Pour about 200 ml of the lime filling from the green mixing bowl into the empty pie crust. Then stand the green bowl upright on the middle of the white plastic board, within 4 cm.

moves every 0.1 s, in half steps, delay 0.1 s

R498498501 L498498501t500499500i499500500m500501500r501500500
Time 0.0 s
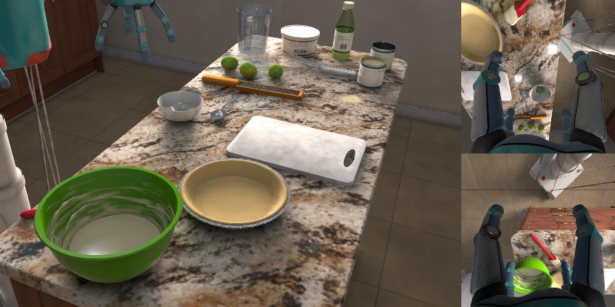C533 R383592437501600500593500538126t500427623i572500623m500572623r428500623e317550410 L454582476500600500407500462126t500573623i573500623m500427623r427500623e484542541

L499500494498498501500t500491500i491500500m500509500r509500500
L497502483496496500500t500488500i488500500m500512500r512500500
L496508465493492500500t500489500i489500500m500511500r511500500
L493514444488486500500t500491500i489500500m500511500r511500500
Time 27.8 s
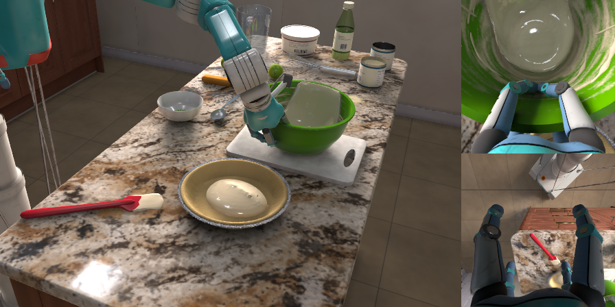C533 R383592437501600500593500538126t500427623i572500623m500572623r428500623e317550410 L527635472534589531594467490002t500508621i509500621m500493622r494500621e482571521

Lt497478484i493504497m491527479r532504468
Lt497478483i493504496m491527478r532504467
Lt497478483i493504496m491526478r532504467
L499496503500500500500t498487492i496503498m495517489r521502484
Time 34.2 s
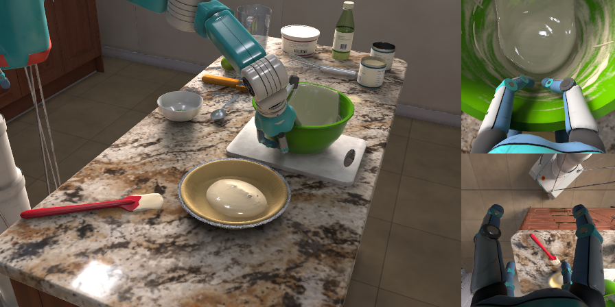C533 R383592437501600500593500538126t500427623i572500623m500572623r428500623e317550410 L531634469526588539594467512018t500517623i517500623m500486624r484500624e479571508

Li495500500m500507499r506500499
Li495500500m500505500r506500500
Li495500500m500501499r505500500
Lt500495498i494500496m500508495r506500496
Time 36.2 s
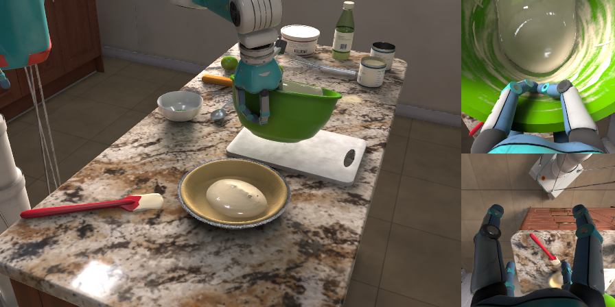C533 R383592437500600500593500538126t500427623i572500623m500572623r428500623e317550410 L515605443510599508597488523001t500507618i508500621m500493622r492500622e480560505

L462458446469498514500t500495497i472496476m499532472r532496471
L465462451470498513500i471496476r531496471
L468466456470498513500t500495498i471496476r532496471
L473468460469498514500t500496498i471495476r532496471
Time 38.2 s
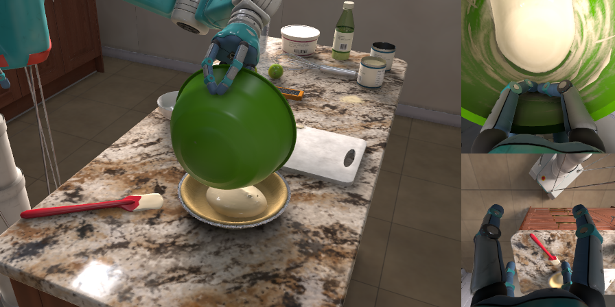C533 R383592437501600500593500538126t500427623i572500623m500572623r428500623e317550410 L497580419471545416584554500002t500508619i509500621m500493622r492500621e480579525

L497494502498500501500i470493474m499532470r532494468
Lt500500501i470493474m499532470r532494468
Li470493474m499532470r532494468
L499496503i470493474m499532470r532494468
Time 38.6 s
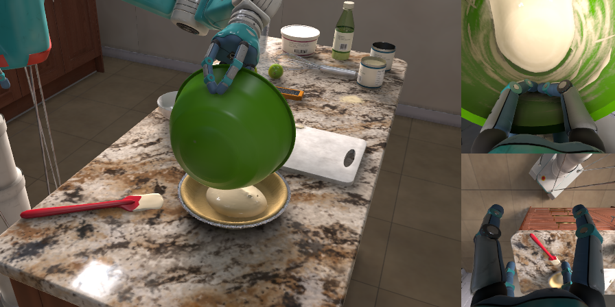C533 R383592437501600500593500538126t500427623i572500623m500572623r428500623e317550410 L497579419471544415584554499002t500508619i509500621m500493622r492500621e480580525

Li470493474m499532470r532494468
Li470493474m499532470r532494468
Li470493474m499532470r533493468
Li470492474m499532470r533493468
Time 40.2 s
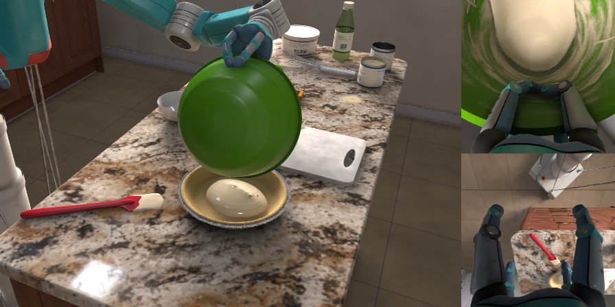C533 R383592437501600500593500538126t500427623i572500623m500572623r428500623e317550410 L503575435467506406575562478001t500507618i508500621m500493622r492500622e475593536

L515502542472500512500
L512504541472500512500
L512506541472500512500
L511510540471500510500t500490493r529500475
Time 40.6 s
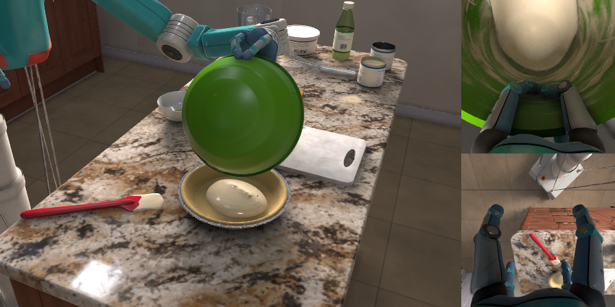C533 R383592437501600500593500538126t500427623i572500623m500572623r428500623e317550410 L507576444468484407570563465001t500507618i508500621m500493622r492500622e470601537

L513512539471500510500
L513514539472500512500
L510516538472500512500
L510516533474500511500
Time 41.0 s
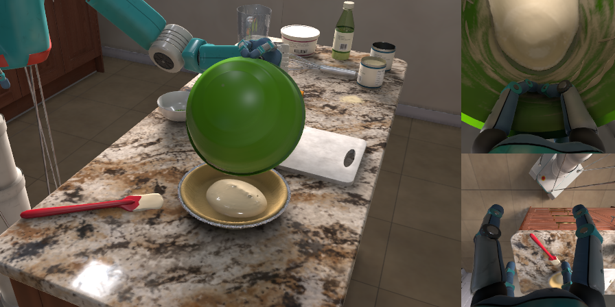C533 R383592437501600500593500538126t500427623i572500623m500572623r428500623e317550410 L511579452470463412565560453001t500507618i508500621m500492622r492500622e465607536

L510514529475500510500
L506510522481500507500
L502508515487500505500
L501502509
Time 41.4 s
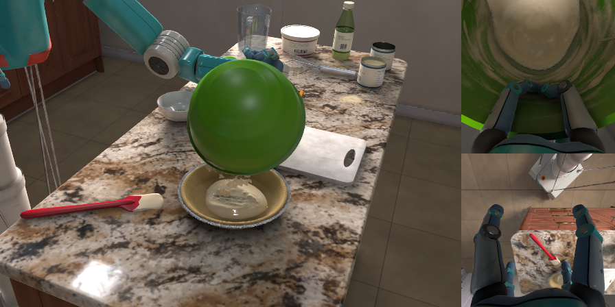C533 R383592437501600500593500538126t500427623i572500623m500572623r428500623e317550410 L513582458473449419561556444001t500507618i508500621m500492623r492500622e462610533

L500498504497500502500
L499494503496500500500
hold
hold
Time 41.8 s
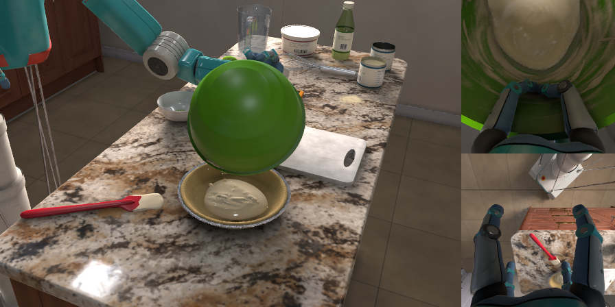C533 R383592437501600500593500538126t500427623i572500623m500572623r428500623e317550410 L513583459473446420561555443001t500507618i508500621m500492623r492500622e461611532

hold
hold
hold
hold
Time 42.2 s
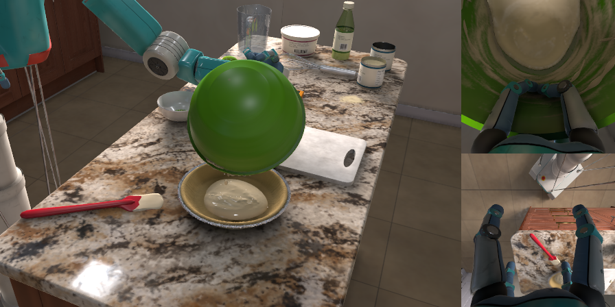C533 R383592437501600500593500538126t500427623i572500623m500572623r428500623e317550410 L513583459473446420561555443001t500507618i508500621m500492623r492500622e461611532

hold
hold
L498496501
hold
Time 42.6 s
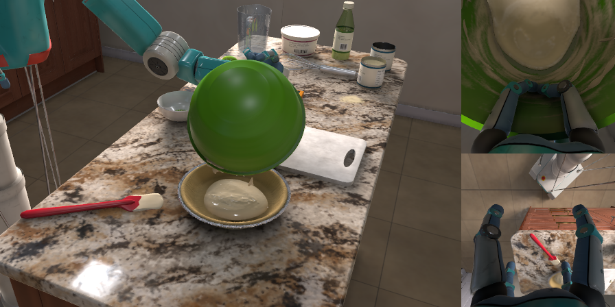C533 R383592437501600500593500538126t500427623i572500623m500572623r428500623e317550410 L513583459473446420561555443001t500507618i508500621m500492623r492500622e461611532

hold
hold
hold
hold
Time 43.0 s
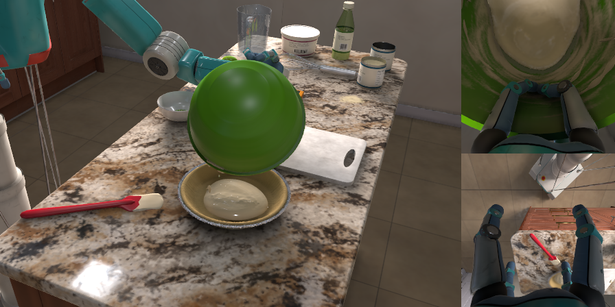C533 R383592437501600500593500538126t500427623i572500623m500572623r428500623e317550410 L513583459473447420561555443001t500507618i508500621m500492623r492500622e461611532

hold
hold
hold
hold
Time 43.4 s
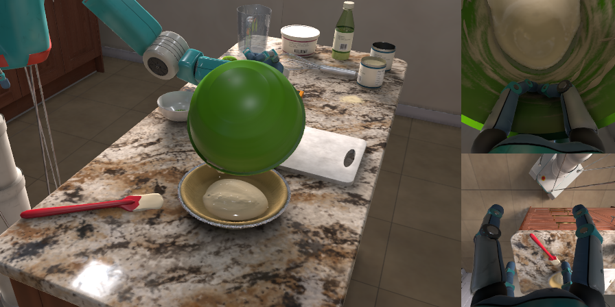C533 R383592437501600500593500538126t500427623i572500623m500572623r428500623e317550410 L513583459473446420561555443001t500507618i508500621m500492623r492500622e461611532

hold
hold
hold
hold
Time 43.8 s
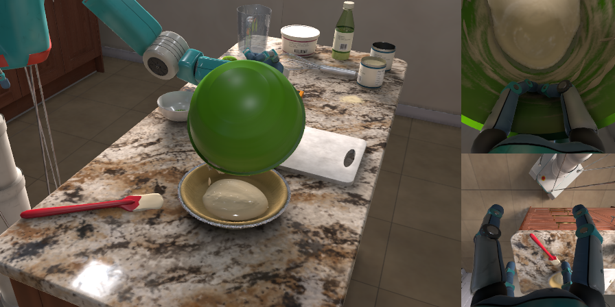C533 R383592437501600500593500538126t500427623i572500623m500572623r428500623e317550410 L513583459473446420561555443001t500507618i508500621m500492623r492500622e461611532

hold
hold
hold
hold
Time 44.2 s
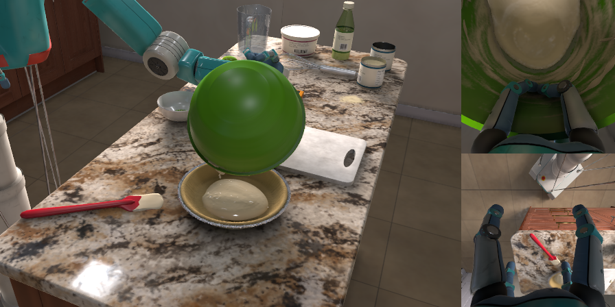C533 R383592437501600500593500538126t500427623i572500623m500572623r428500623e317550410 L513583459473446420561555443001t500507618i508500621m500492623r492500622e461611532

hold
hold
hold
hold
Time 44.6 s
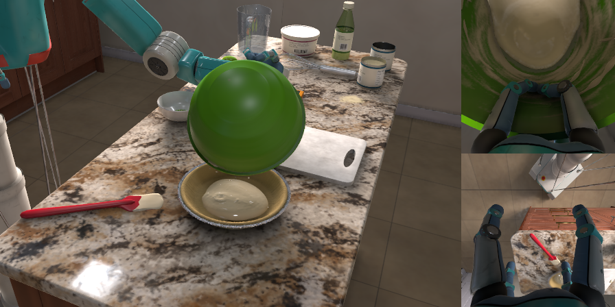C533 R383592437501600500593500538126t500427623i572500623m500572623r428500623e317550410 L513583459473446420561555443001t500507618i508500621m500492623r492500622e461611532

hold
hold
hold
hold
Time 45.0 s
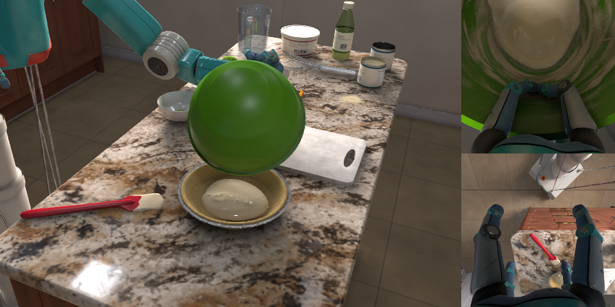C533 R383592437501600500593500538126t500427623i572500623m500572623r428500623e317550410 L513583459473446420561555443001t500507618i508500621m500492623r492500622e461611532

hold
hold
L495490496503500498500
L493482488510500497500
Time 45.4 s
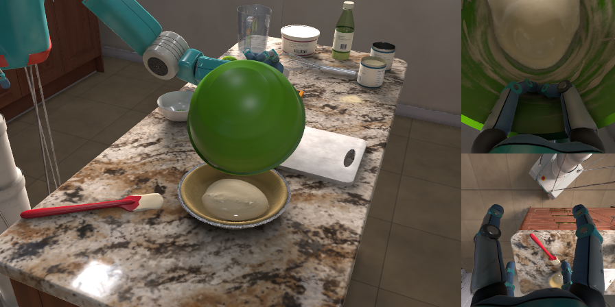C533 R383592437501600500593500538126t500427623i572500623m500572623r428500623e317550410 L513583459473447420561555443001t500507618i508500621m500492623r492500622e461611532

L491476480518500494500
L487472473525500490500e512488514
L484470465530500487500e518480515
L483470459531500486500e525472516
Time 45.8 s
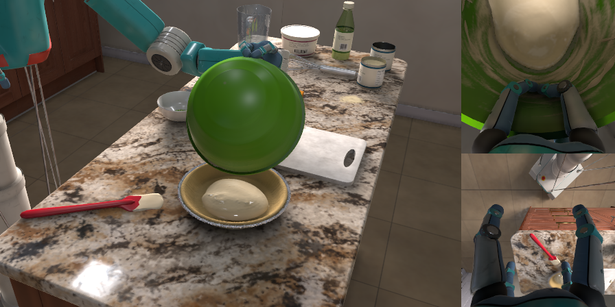C533 R383592437501600500593500538126t500427623i572500623m500572623r428500623e317550410 L511579453470463412565560453001t500507618i508500621m500492623r492500622e463609535

L482474457531500486500e529468514
L480478458531500486500e530464508
L479484456531500486500e530458504
L480488454531500486500e530454496
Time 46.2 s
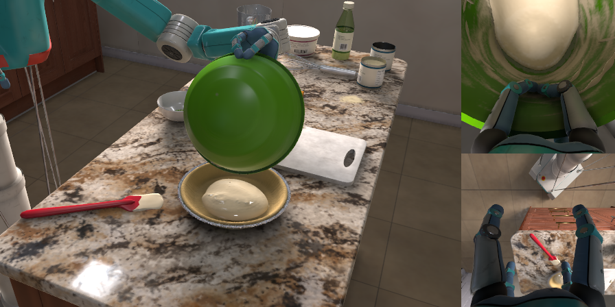C533 R383592437500600500593500538126t500427623i572500623m500572623r428500623e317550410 L507576444468487406571563467001t500507618i508500621m500492623r492500622e469602538

L480492454534500487500e531452489
L480494454534500487500
L480500454531500486500
L477504453531502486500
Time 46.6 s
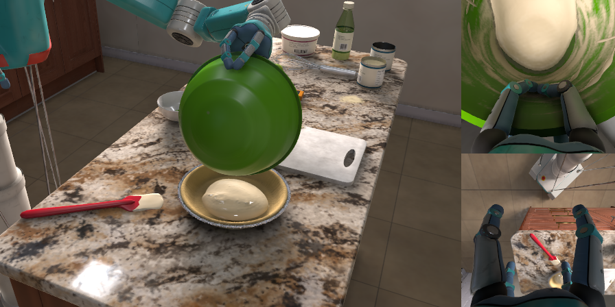C533 R383592437501600500593500538126t500427623i572500623m500572623r428500623e317550410 L503575433468515407577562483001t500507618i508500621m500493622r492500622e476591536

L477508453533502485500
L478512455533500485500
L479516456533500485500
L480518458534500487500
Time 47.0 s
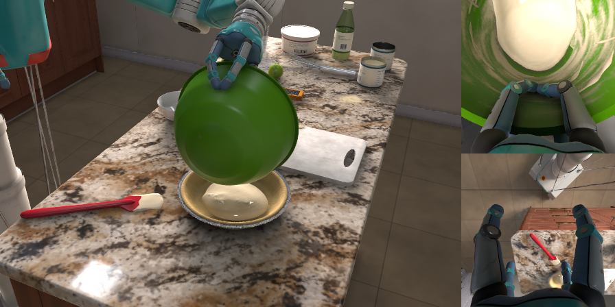C533 R383592437501600500593500538126t500427623i572500623m500572623r428500623e317550410 L497580421471545415584554500001t500507618i508500621m500493622r492500622e480580529

L480520458534500487500
L480522461533500485500
L480520461535500484500
L482518464535500484500
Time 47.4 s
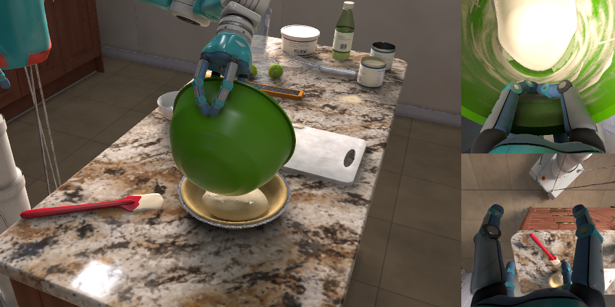C533 R383592437501600500593500538126t500427623i572500623m500572623r428500623e317550410 L494587412477568430589543513000t500507618i508500621m500493622r492500622e481572516

L481516467533500485500
L483518471534500487500
L484518472536500486500
L486520476535500484500
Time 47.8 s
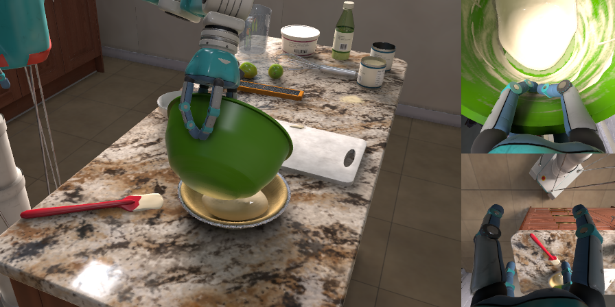C533 R383592437501600500593500538126t500427623i572500623m500572623r428500623e317550410 L491591405484584448593531521000t500507618i508500621m500493622r492500622e477565500

L488522479535500484500
L490522487535502484500
L501520509533504485500
L517520534533504485500
